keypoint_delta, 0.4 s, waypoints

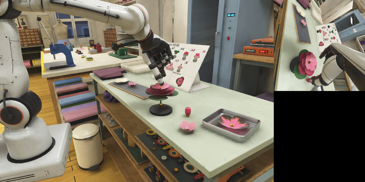R 98 218 770, 38 92 -6, 23 -3 97, 62, tips 22 9 177, 22 123 178, 9 62 105, -14 57 93, -31 55 84. Base. Camera 398, -2 34 94, 100 6 0

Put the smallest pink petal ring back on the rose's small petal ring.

R538519416502500506500500491t500505500i500494500m499500501r500500501l501500500 B500500500
